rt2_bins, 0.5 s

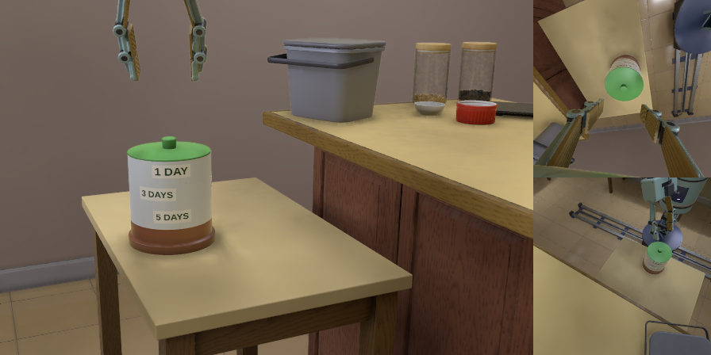R 643 57 329, 18 42 -89, -92 39 0, 90. Camera 348 -1030 437, 40 88 -27, 91 -41 1

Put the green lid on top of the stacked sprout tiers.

1 128 128 128 128 128 128 125
